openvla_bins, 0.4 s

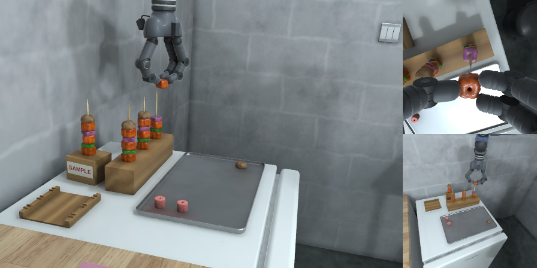R -103 -135 1042, -5 95 31, 63 -21 75, 18, tips 0 -22 158, 15 19 160, -15 18 160. Base. Camera 419, 6 -95 -31

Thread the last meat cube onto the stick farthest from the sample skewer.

123 127 132 128 128 128 6 128 128 128 128 127 128 128 128 128 128 128 128
